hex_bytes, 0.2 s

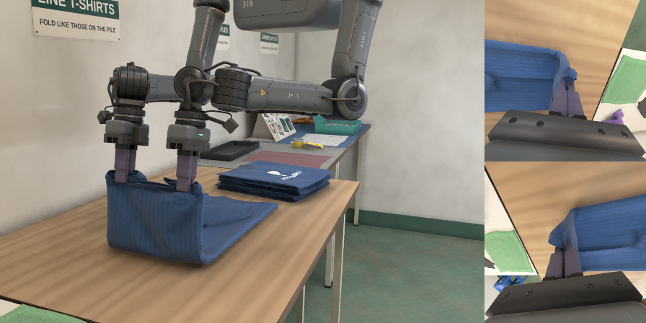R -263 243 950, -9 98 -19, 42 21 88, 7. L -117 243 883, -8 98 -18, -41 -20 -89, 5. Base. Camera 423, 0 21 98, 100 0 0

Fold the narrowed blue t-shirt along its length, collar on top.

80474E82C800800800F227EA8AC828800800800FFF7477DD7FC
